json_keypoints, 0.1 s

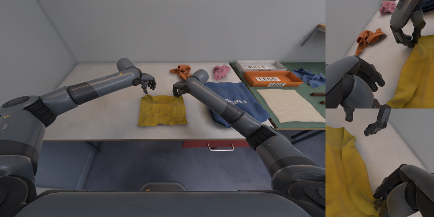R 649 -98 833, 1 0 -100, 79 61 1, 0, tips 17 46 120, 24 58 125, 6 58 124, -13 52 121. L 656 86 880, -1 -1 -100, -77 64 0, 36, tips 17 -21 123, 26 -73 125, 6 -73 124, -15 -73 121. Base. Head 0 52. Camera 126 0 1359, 62 0 -78, 0 -100 0
{"right": {"points": [648.3, -98.5, 952.5, 641.1, -104.3, 832.5, 656.9, -92.1, 832.6], "thumb": [17.1, 46.4, 120.5], "index": [24.5, 57.9, 124.7], "middle": [5.6, 57.7, 123.9], "ring": [-13.0, 52.1, 121.0]}, "left": {"points": [656.5, 86.9, 1000.3, 634.1, 103.8, 880.3, 677.1, 68.0, 880.3], "thumb": [16.7, -20.5, 123.5], "index": [25.9, -73.0, 124.6], "middle": [5.6, -73.0, 124.4], "ring": [-14.9, -73.2, 121.1]}, "base": [0.0, 0.0, 0.000], "head": [0.002, 0.901]}

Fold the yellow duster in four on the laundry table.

{"right": {"thumb": [22.2, 73.3, 104.5], "index": [22.5, 35.8, 114.5], "middle": [5.6, 46.8, 118.9], "ring": [-13.2, 52.5, 121.0]}, "left": {"points": [639.2, 103.3, 995.8, 622.6, 115.8, 873.9, 671.0, 80.9, 878.4], "thumb": [16.7, -18.5, 123.5], "index": [25.9, -75.0, 124.6], "middle": [5.6, -75.0, 124.3], "ring": [-14.9, -75.2, 121.1]}, "head": [0.004, 0.900]}
